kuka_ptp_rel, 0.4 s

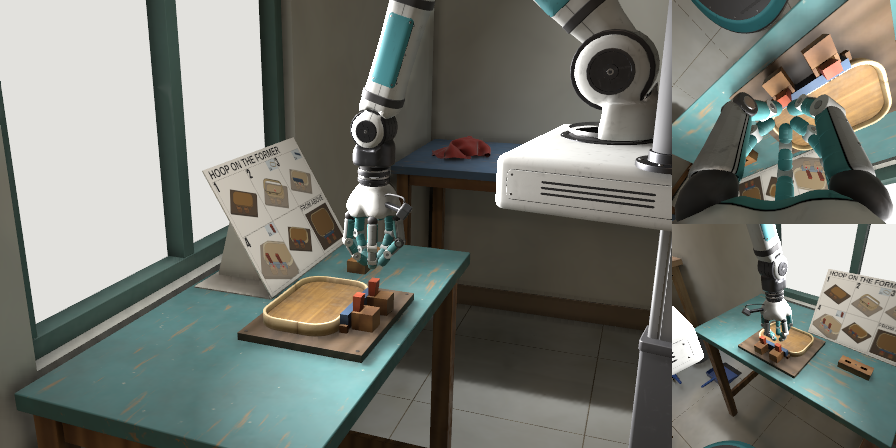R joints -6 37 126 -1 17 -2, 462 42 122, 1 -1 -100, 99 16 0, 18, tips 0 -17 145, 18 -4 146, 8 15 145, -8 15 145, -20 -5 145. Torso joints 822. Camera -183 1170 582, 52 -80 -29, -84 -54 -1

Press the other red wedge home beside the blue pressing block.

PTP_REL {A1 -0.18, A2 -8.49, A3 -1.32, A4 0.39, A5 9.86, A6 -0.24}
GRIP(56.7)
SET_thumb({thumb_x 0.0, thumb_y -15.7, thumb_z 1.4})
SET_index({index_x 12.7, index_y -4.9, index_z 0.3})
SET_middle({middle_x 10.2, middle_y 11.7, middle_z 1.1})
SET_ring({ring_x -10.4, ring_y 12.3, ring_z 1.2})
SET_little({little_x -13.6, little_y -5.1, little_z 0.9})
